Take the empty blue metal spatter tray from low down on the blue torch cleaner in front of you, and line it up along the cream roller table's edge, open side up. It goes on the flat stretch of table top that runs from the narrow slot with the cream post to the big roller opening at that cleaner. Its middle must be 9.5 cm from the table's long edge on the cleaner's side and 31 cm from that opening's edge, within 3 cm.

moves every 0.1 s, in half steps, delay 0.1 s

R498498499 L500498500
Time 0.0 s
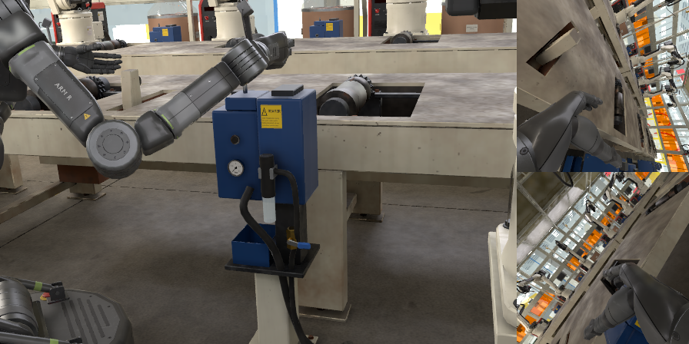C517 R499526594465496594594497535096t515488623i521606624m504606625r487607622l472604602e430565508 L379539716596492475474457414096t515512623i521394624m504394625r487393622l472396602e301580647

R500506500 L500506500e492502501
R503524500e506514485 L500520500e480510503
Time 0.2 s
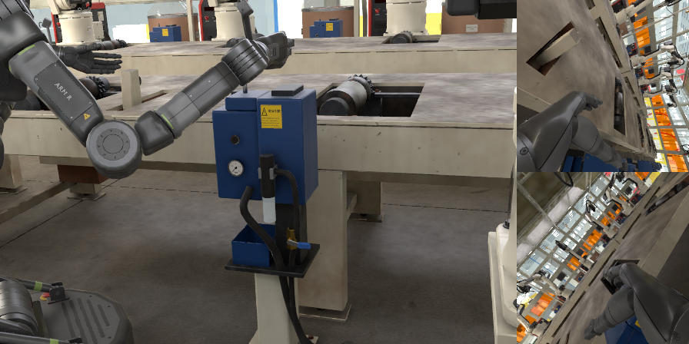C517 R498526594465496594594497535096t515488623i521606624m504606625r487607622l472604602e430565508 L379539716596492475474457414096t515512623i521394624m504394625r487393622l472396602e301580648

R503544500499500502500e510532475 L500538500499500502500e473522503
R503556500e510544475 L503552500e474532501
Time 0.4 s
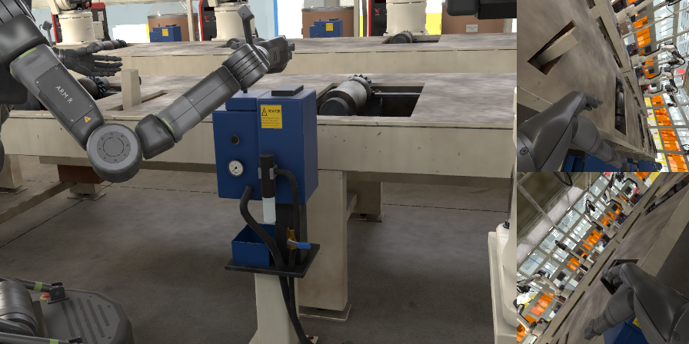C517 R499530594465496594594497535096t515488623i521606624m504606625r487607622l472604602e431567507 L379542716596492475474457414096t515512623i521394624m504394625r487393622l472396602e299580648

R502560501e509552481 L503560500e475536497
R500554500e509552484 L500554500500500500500e480536498
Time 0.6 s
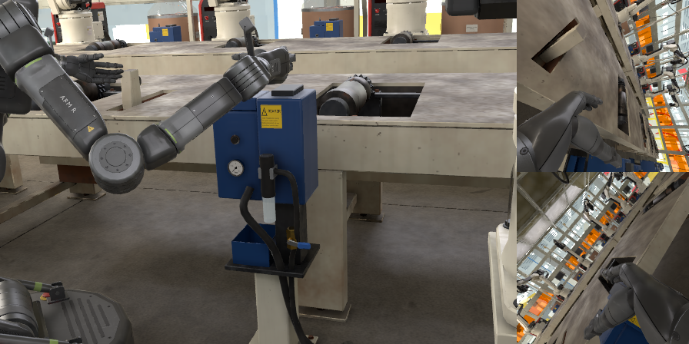C517 R499536594465496594594498535096t515488623i521606624m504606625r487607622l472604602e431571505 L380548716597492475474456414096t515512623i521394624m504394625r487393622l472396602e296583648

R498542499e511550485 L498542499e484534501
R498536499e513546485 L498536499e486534502
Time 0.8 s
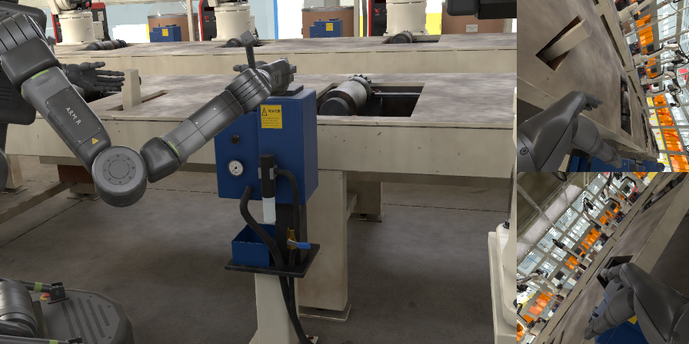C517 R499542594465497594594498535096t515488623i521606624m504606625r487607622l472604602e432577503 L380554716597493475474456414096t515512623i521394624m504394625r487393622l472396602e294587647

R498534499e515546483 L498536499e485532504
R497524498e517544483 L498526499501500498500e484530505
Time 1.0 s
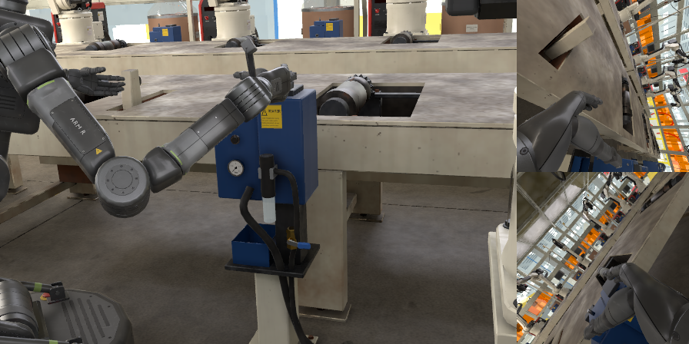C517 R499547594465497594594498535096t515488623i521606624m504606625r487607622l472604602e434584501 L380559716597493475474456414096t515512623i521394624m504394625r487393622l472396602e292592648

R494504498501500498500e516528485 L497510498e484518508
R494492498e510510490 L497498498501500498500e489504505
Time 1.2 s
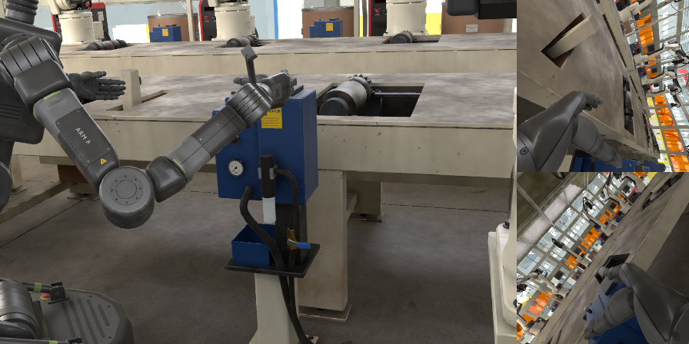C517 R499548594465497594594498535096t515488623i521606624m504606625r487607622l472604602e435586500 L380561716597493475474456414096t515512623i521394624m504394625r487393622l472396602e291594648

R497488498e502498497 Le496498499
Re499500502
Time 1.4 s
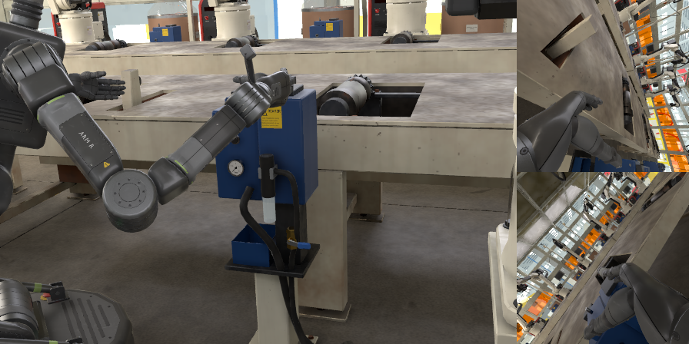C517 R499547594465496594594497534096t515488623i521606624m504606625r487607622l472604602e437587498 L380560716597492475474457413096t515512623i521394624m504394625r487393622l472396602e290594649

hold
hold
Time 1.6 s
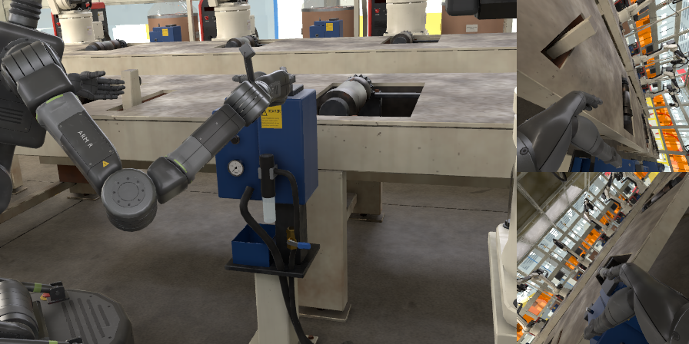C517 R499547594465496594594497535096t515488623i521606624m504606625r487607622l472604602e437587499 L379560716597492475474457414096t515512623i521394624m504394625r487393622l472396602e289594649

L504504495506504502500t500497501i500503501m500504500r500504500l500503502
L510510490514508505500t500491501i500509501m500509500r500510500l500507504
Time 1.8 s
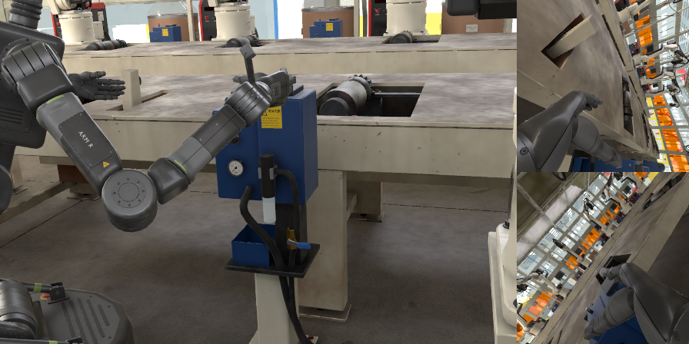C517 R499547594465496594594497535096t515488623i521606624m504606625r487607622l472604602e437587499 L379560716596492475474457413096t515512623i521394624m504394625r487393622l472396602e289594649

L516518485520512510500t500488501i500511501m500512500r500512500l500509504
L521524481526516512500t500489500i500512500m500512500r500512500l501509504
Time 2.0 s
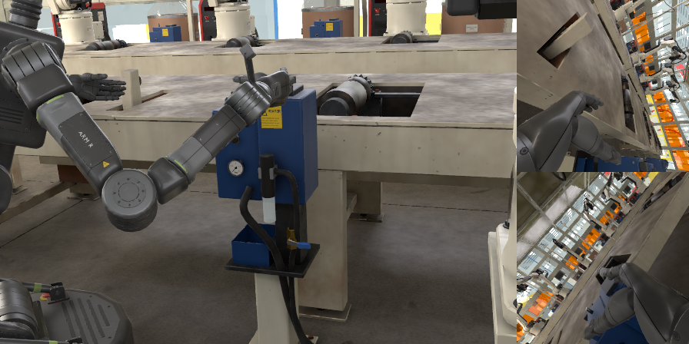C517 R499547594465496594594497535096t515488623i521606624m504606625r487607622l472604602e437587499 L381562714596496471472462412090t515506625i521401626m504400625r488400622l472400605e290595649

L525528479529518514500t500489500i500511500m500512500r500512500l501508503
L526528477531520515500t500488500i500511500m500512500r500512500l500509502
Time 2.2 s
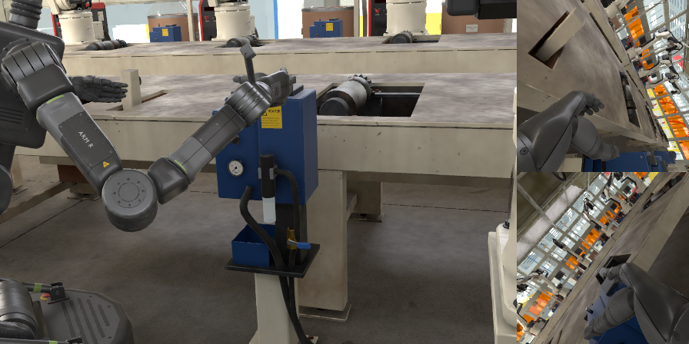C517 R499547594465496594594497535096t515488623i521606624m504606625r487607622l472604602e437587499 L383565712594503465468469410075t515499624i521409626m504408625r488408622l472406607e290595650

L528530476531520515500t500487500i500511500m500512500r500512500l500509501
L528532476532520514500t500499500i500499500m499500500r500505500
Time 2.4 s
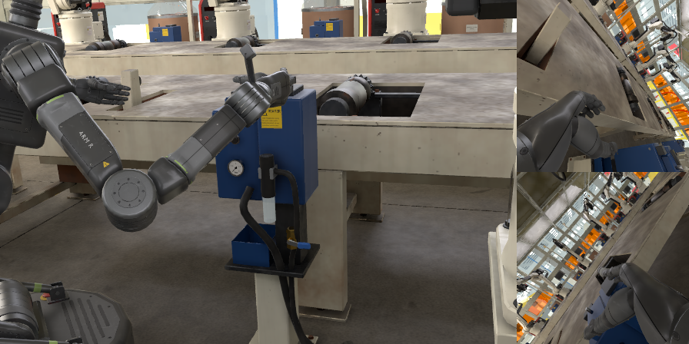C517 R499547594465496594594497535096t515488623i521606624m504606625r487607622l472604602e437587499 L386568709591512460463477410060t515491624i521416626m504416625r488416622l473413609e291595651

L528532476532520514500t500491500i500504500m500502500r500504500l500506500
L529532474531520515500t500499500m500503500l500503500
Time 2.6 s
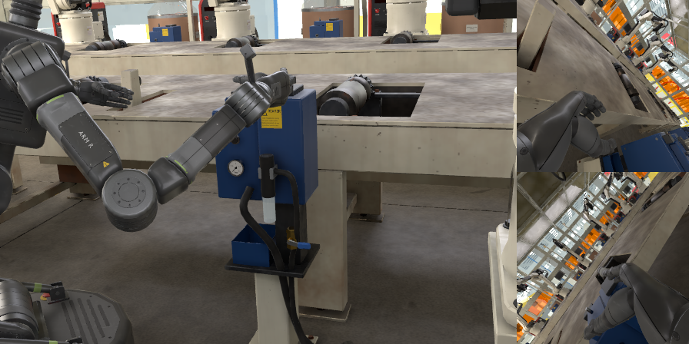C517 R499547594465496594594497535096t515488623i521606624m504606625r487607622l472604602e437587499 L390573706586524455456488411056t515488625i521417626m504417625r488420622l473417609e291595653

L529534474533520516500t500497500r500503500l500504500
L530534472532520514500i500501500m500502500
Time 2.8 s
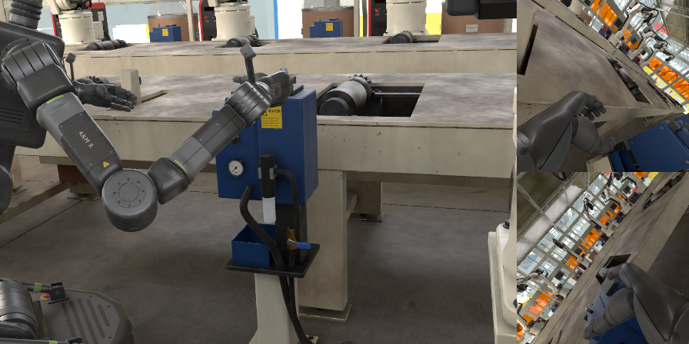C517 R499547594465496594594497535096t515488623i521606624m504606625r487607622l472604602e437587499 L392576704582531452452493413049t515485625i521420626m504420625r488421622l473419609e291594654

L530536472532520514500t501486498i500507499m500503499
L533538472531520512500t500499500i500503500m500502500
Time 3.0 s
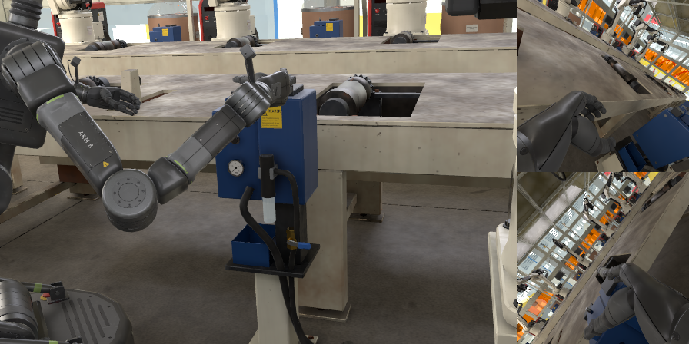C517 R499547594465496594594497535096t515488623i521606624m504606625r487607622l472604602e437587499 L395580701577540451446500416048t515485625i521421626m504421625r488422622l472421609e292594655

L533542472532522511500t500494499i500505499m500503499
L534544470532522511500t499505500i500498500m500501500
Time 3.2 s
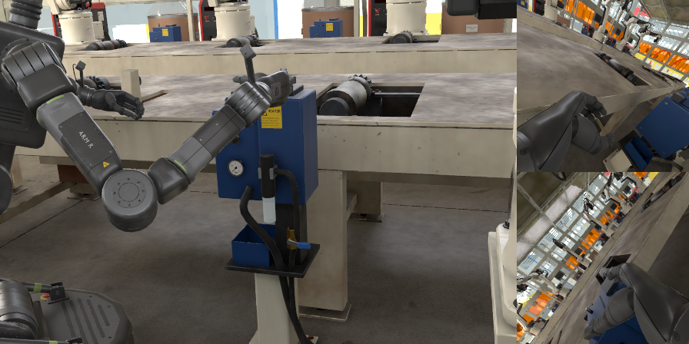C517 R499547594465496594594497535096t515488623i521606624m504606625r487607622l472604602e437587499 L399586698570551450438509422040t515480624i521425625m504423625r488423622l472421609e293594658

L536544471532522511500t500503500
L538546468532524511500
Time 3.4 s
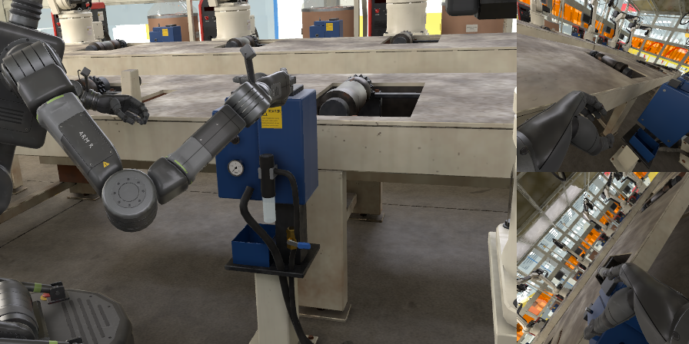C517 R499547594465496594594497535096t515488623i521606624m504606625r487607622l472604602e437587499 L402590695565558451433513427040t515480624i521425625m504424625r488423622l472421609e293594659

L538550468531524508500
L540552465530526507500
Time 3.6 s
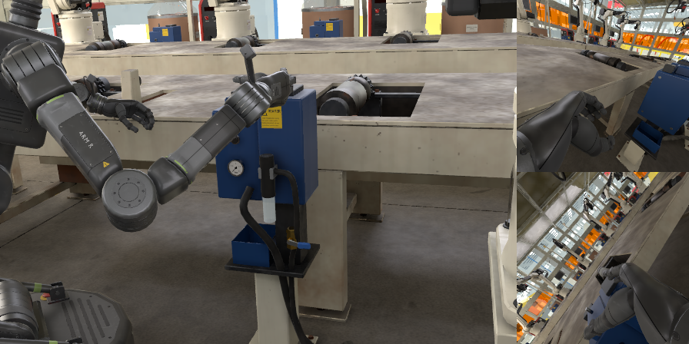C517 R499547594465496594594497535096t515488623i521606624m504606625r487607622l472604602e437587499 L406597691558567453425520437044t515482624i521424625m504424625r488423622l472421609e296594662

L543554465531526505500
L544556463531526505500
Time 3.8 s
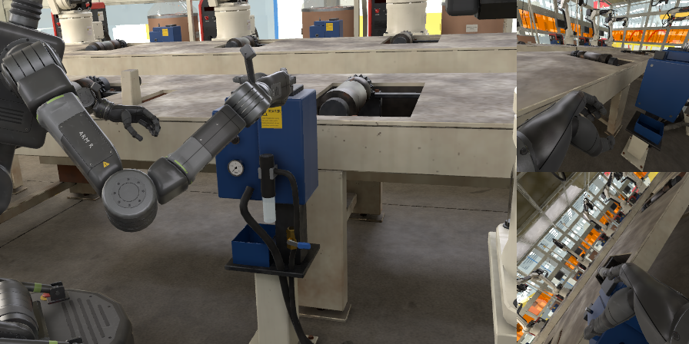C517 R499547594465496594594497535096t515488623i521606624m504606625r487607622l472604602e437587499 L410601689553571454420524444044t515482624i521423625m504424625r488423622l472421609e297595664

L545556461530528502500
L548558458527528500500e539516511
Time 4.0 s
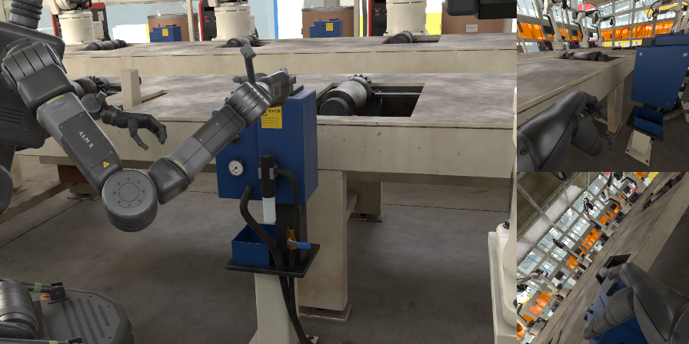C517 R499547594465496594594497535096t515488623i521606624m504606625r487607622l472604602e437587499 L414607685548577458415528455044t515482624i521423625m504424625r488423622l472421609e299596666

L552562456527530497500e544520507
L554562453527530497500
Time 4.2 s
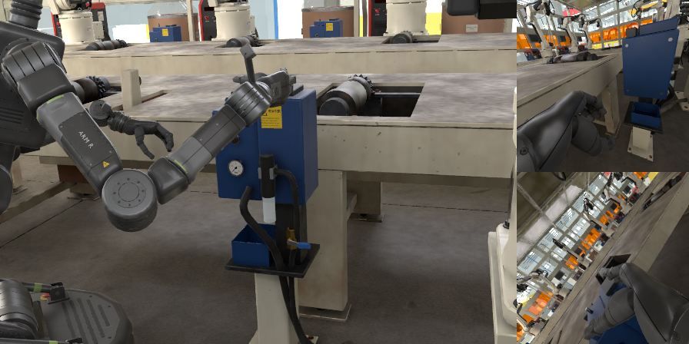C517 R499547594465496594594497535096t515488623i521606624m504606625r487607622l472604602e437587499 L419614681544581461411532467044t515482624i521423625m504424625r488423622l472421609e303597667

L556562454525530496500
L558564451525530493500
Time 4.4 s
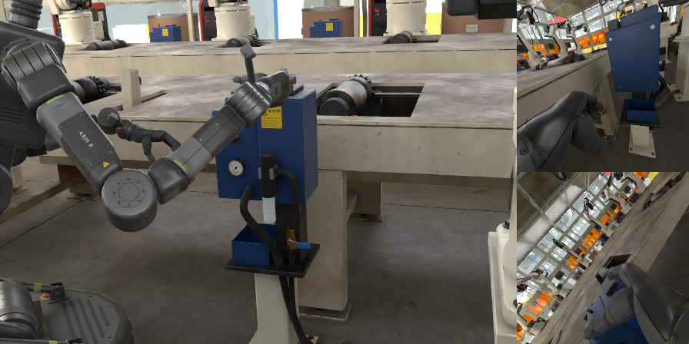C517 R499547594465496594594497535096t515488623i521606624m504606625r487607622l472604602e437587499 L425621676540584464409535480044t515482624i521423625m504424625r488423622l472421609e308599668

L560564447523532492500
L561564443523532492500
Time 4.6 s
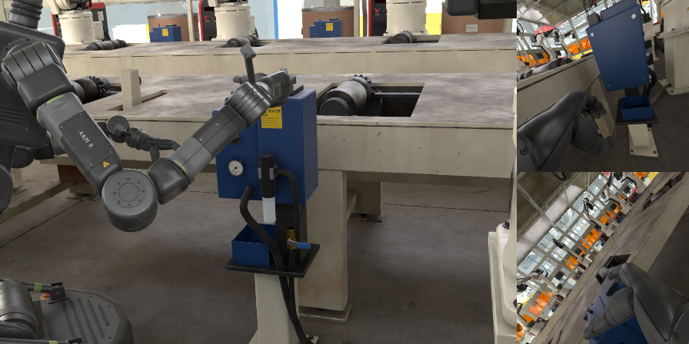C517 R499547594465496594594497535096t515488623i521606624m504606625r487607622l472604602e437587499 L431628671539586467408539494044t515482624i521423625m504424625r488423622l472421609e314601669

L563562444521532491500
L565562441521532491500
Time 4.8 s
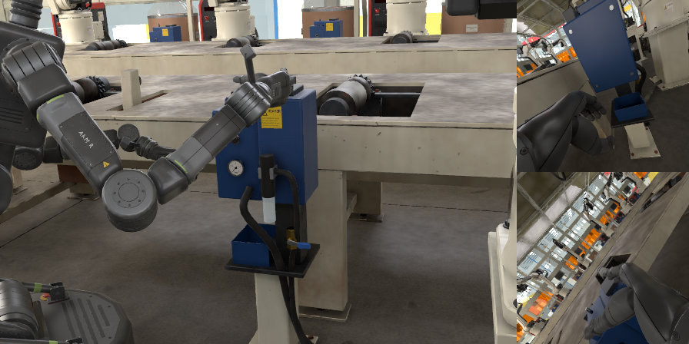C517 R499547594465496594594497535096t515488623i521606624m504606625r487607622l472604602e437587499 L437635665537588469409541507044t515483624i521423625m504424625r488423622l472421609e320603670

L568560441521532488500e583520484
L569558439521534488500e587518479
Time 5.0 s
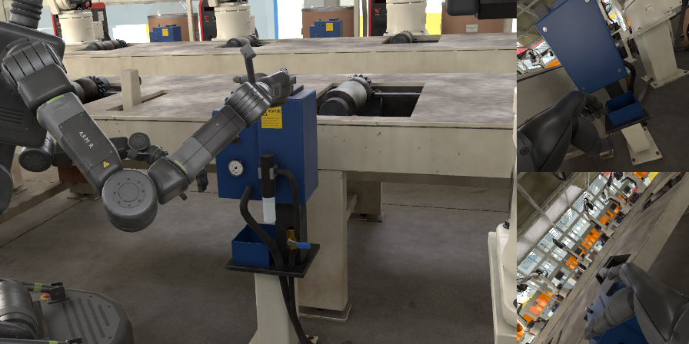C517 R499547594465496594594497535096t515488623i521606624m504606625r487607622l472604602e437587499 L444641659537589471412543521044t515483624i521423625m504424625r488423622l472421609e328605669

L564552443518530489500
L558544448515526489500
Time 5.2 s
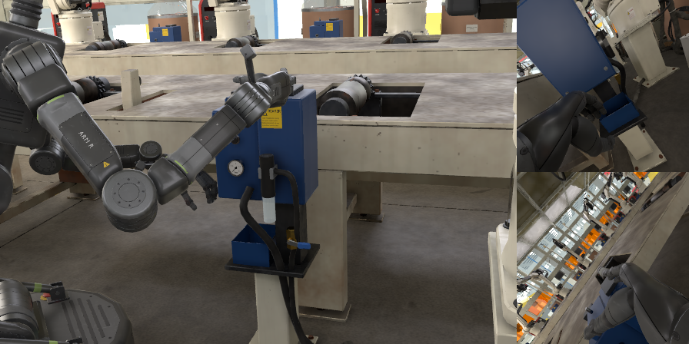C517 R499547594465496594594497535096t515488623i521606624m504606625r487607622l472604602e437587498 L452647653537589473417545534044t515483624i521423625m504424625r488423622l472421609e337607667

L544532460511520491500
L530520472509514494500
